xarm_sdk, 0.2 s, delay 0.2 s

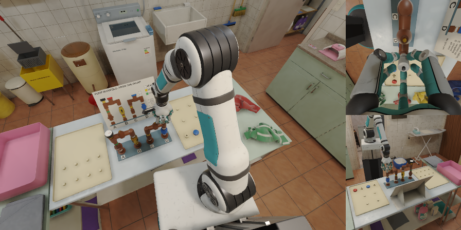R 504 128 234, 0 0 -100, 76 -66 0, 37, tips 0 -27 147, 25 -8 146, 16 21 147, -15 21 147, -25 -8 146. Base. Camera 13 173 978, 56 -12 -82, -20 -98 0
arm.set_servo_cartesian([503.9, 128.3, 234.0, 179.9, -0.1, 49.0])
arm.set_gripper_position(196)
arm.move_thumb(0.0, -26.6, 146.5)
arm.move_index(24.6, -8.2, 146.4)
arm.move_middle(15.6, 20.8, 146.5)
arm.move_ring(-15.1, 21.4, 146.6)
arm.move_little(-25.1, -7.9, 146.4)
base.move(0.0, 0.0, 0.0)

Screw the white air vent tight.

arm.set_servo_cartesian([503.8, 128.5, 234.0, 179.9, -0.1, 54.5])
arm.set_gripper_position(198)
arm.move_thumb(0.0, -26.5, 146.5)
arm.move_index(25.2, -7.9, 146.6)
arm.move_middle(15.7, 20.9, 146.5)
arm.move_ring(-14.9, 21.3, 146.7)
arm.move_little(-25.1, -7.8, 146.3)
